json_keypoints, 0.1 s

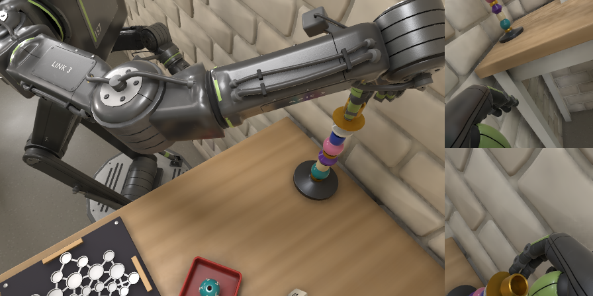R 620 -237 1167, -2 0 -100, 44 90 -1, 25, tips 16 26 125, 24 66 125, 6 66 125, -10 41 66, -22 39 60. L 289 -7 862, 16 -28 -95, -87 41 -27, 96, tips 15 12 123, 21 -106 124, 4 -106 125, -13 -107 122, -28 -104 102. Base. Camera 435 -613 1553, -6 56 -83, 99 11 1
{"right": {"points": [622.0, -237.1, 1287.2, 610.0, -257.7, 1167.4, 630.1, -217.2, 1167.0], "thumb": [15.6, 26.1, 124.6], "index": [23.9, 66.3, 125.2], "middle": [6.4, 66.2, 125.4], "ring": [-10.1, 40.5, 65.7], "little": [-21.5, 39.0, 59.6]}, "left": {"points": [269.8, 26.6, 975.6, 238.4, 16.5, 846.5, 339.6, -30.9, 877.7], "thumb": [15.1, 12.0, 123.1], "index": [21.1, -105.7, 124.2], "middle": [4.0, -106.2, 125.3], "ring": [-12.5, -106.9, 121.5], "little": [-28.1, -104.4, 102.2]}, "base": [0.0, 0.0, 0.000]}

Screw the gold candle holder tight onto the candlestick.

{"right": {"points": [621.9, -235.9, 1284.7, 614.3, -250.0, 1164.9, 626.7, -223.7, 1164.5], "thumb": [15.6, 38.1, 121.6], "index": [22.8, 62.0, 124.4], "middle": [6.5, 61.8, 123.5], "ring": [-10.0, 40.5, 62.7], "little": [-20.7, 39.0, 56.7]}, "left": {"points": [269.5, 26.6, 975.6, 238.1, 16.5, 846.5, 339.3, -30.9, 877.7]}}
